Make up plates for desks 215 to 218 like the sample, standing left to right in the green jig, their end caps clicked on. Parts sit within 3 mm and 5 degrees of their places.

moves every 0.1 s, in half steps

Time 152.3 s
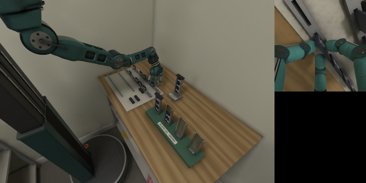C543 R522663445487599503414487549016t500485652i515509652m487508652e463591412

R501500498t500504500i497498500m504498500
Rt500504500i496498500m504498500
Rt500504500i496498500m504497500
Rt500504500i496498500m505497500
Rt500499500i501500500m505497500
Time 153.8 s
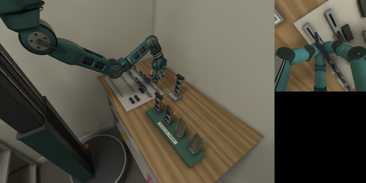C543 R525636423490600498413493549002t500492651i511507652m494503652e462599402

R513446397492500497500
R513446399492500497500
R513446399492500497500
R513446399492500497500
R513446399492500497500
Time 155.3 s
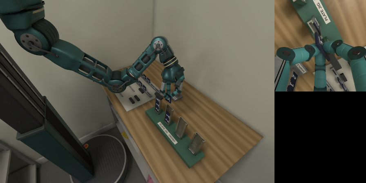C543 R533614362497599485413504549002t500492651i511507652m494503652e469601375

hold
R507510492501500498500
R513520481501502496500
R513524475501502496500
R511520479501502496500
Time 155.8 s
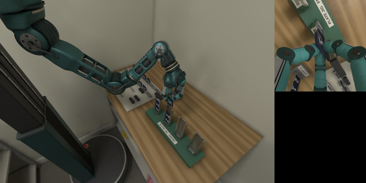C543 R535618358499599486414506550002t500492651i511507652m494503652e468602373

R506518487
R501516496
R500512500
R502508501
R508504503
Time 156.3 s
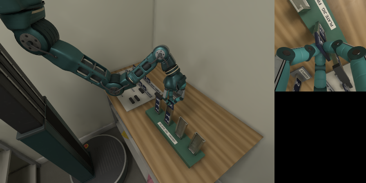C543 R536621358499599486414506550002t500492651i511507652m494503652e467603372

R508502507
R503502511502500501500
R496504513506500502500
R494508504513500506500
R498514493518500510500
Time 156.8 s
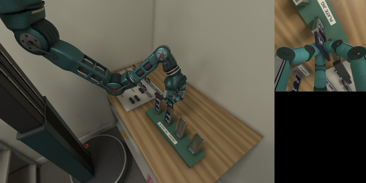C543 R536622360497600491414502551002t500492651i511507652m494503652e468603372

R503520484521500513500
R505520485521500511500
R503512491513500506500
hold
hold
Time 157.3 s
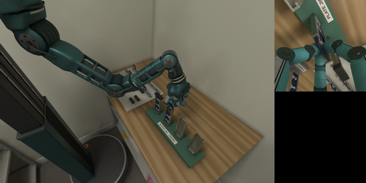C543 R537626357489599504414489550002t500492651i511507652m494503652e470600367

R499500502500500500500
hold
hold
hold
hold
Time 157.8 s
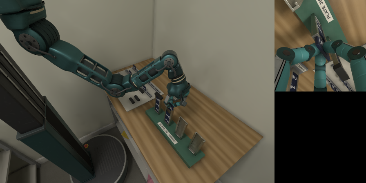C543 R537626357489599504414489550002t500492651i511507652m494503652e470600367

R499500502t500506496i488493493m510494493
R499502502t500497499i496498497m500500497
R500502500t500487501i506503500m489506500
R500498500t500484501i509505500m485508501
R500486500t500485502i510506501m485509502
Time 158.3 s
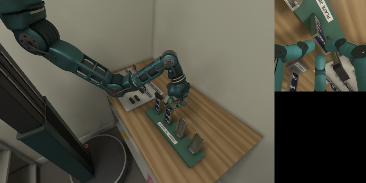C543 R536626358489599504414489550023t500479652i517510652m484509652e470600367

R500474500t500494501i506504501m492505501
R500470500
R500470500
R500482500m501500500
hold
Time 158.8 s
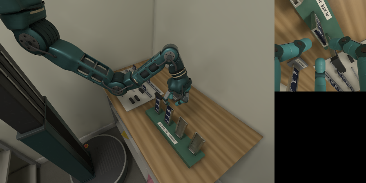C543 R537620358489599504414489550033t500475653i521512653m479512652e473598367

R500500500
hold
R497500501t500497500i502501500m497501500
R478500508t500496500i504502500m496502500
R456500517
R434500528499500497500
R418502538499500496500
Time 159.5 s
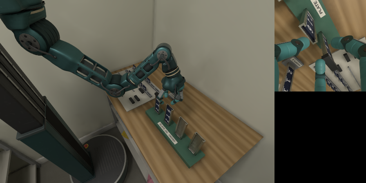C543 R529620361490599503414490550040t500471653i525514653m475514652e468603368

R411512546499500497500
R411520552499498497500
R419530559499498497500
R426538564499500497500
R433546566
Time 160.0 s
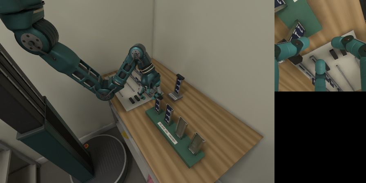C543 R507626375495600502413495549041t500471653i525515653m475514652e450615376

R437552568499500497500
R443556569
R447558571499498497500
R451558570499500497500
R451560570499500497500
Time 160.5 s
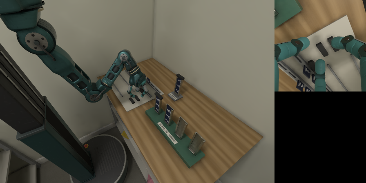C543 R493639391497600500413498549041t500471653i525515653m475514652e431623380

R454562567501500496500
R459562560
R470562545501500498500
R480558529
R489548515
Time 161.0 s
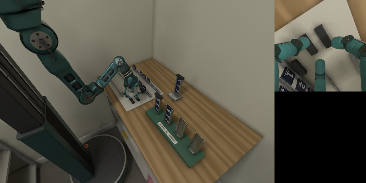C543 R483657407500600500413500549041t500471653i525515653m475514652e420625378

R496536507
R499520502
hold
hold
hold
hold
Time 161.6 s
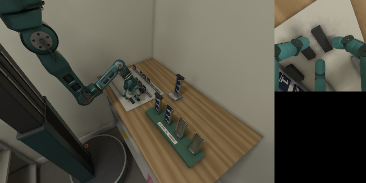C543 R482661408500600500413500549041t500471653i525515653m475514652e419625377

R500512500
R500526500
R500534500
R500532500
R500526500
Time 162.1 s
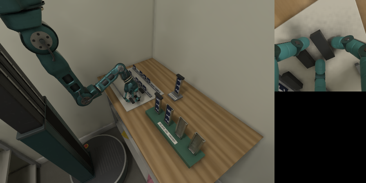C543 R482668408500600500413500549041t500471653i525515653m475514652e417626376

R500518500
R500510500
hold
hold
Rt500505500i496497500m504498500
Ri491495500m509495500
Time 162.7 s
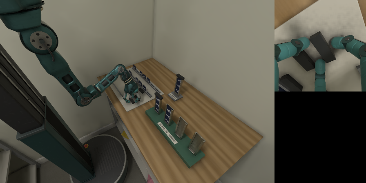C543 R482669408500600500413500549040t500472653i525515652m476514652e417626376

Rt500505500m505497500
Rt500507499i495497500m504498500
Rt500506500i495497500m503498500
Rt500502499i496498498m503498499
Rt500506497i489494496m509495496
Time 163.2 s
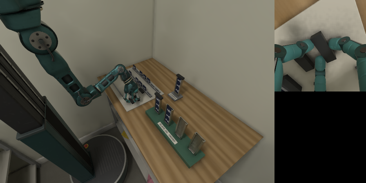C543 R482669407500600500413500549027t500479653i521512653m483510652e417626376

Rt500510495i483490492m514492492
Rt500511495i482489491m514492492
hold
Rm509495495
hold
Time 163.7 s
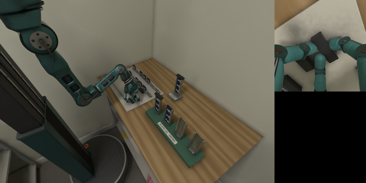C543 R482669408499600500413500549017t500486649i521512652m490506649e417626376

hold
R502482501
R506456500
R515428492498500499500
R523412480495500503500
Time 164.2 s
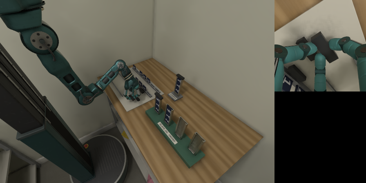C543 R484661407500600500413500549017t500486649i521512652m490506649e419625377

R537406470491498503500
R548410463489498503500
R556414460487498502500
R556418458486498504500
R559420456484496503500
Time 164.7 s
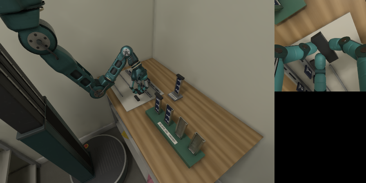C543 R497636396497599489412503547017t500486649i521512652m490506649e436620385

R561424455484496503500
R567430451483498507500
R573440446484500511500
R579454442486502516500
R582468437487504519500
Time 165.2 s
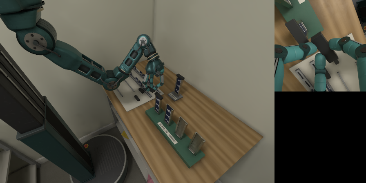C543 R516620382487596475412500547017t500486649i521512652m490506649e458608388

R583482435489506521500
R578494437491506520500
R568508447493504515500
R556522458492502510500
R539526471494500504500
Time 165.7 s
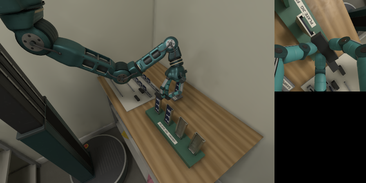C543 R533621367470590469415489551017t500486649i521512652m490506649e475593383

R525524481496500501500
R513516492
R505506497498500499500
hold
R499500502
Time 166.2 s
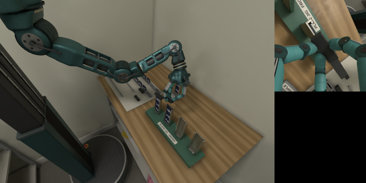C543 R536623365470589467415490551017t500486649i521512652m490506649e477591382

R500502500
R506506489500504500500
R511512479500508500500
R515514473500510500500
R512514477500508500500
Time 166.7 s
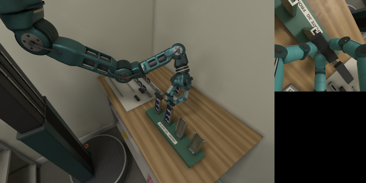C543 R538625362468589468417490555017t500486649i521512652m490506649e478590380

R507514485501506498500
R503514497
R500510500500500500500
hold
R495500496501500498500
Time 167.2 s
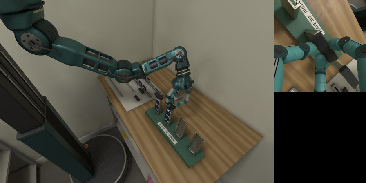C543 R539628360468590469418490557017t500486649i521512652m490506649e479589379

R491500490504500495500
R492498487508500488500
R497496484510500482500
R497496489513500475500
R494498492516500472500
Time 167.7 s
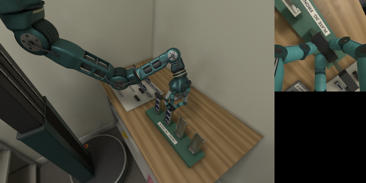C543 R538628357483596477417498556017t500486649i521512652m490506649e473596375

R493500496520500473500
R495502496520500477500
R499504497519500487500
R503504499520500498500
R504504501517498506500
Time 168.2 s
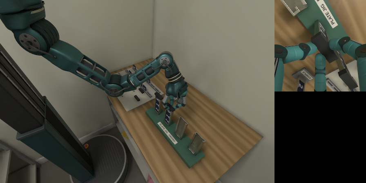C543 R537628357495600495417499556017t500486649i521512652m490506649e468603370

R503502505513496506500
hold
hold
hold
R500504500
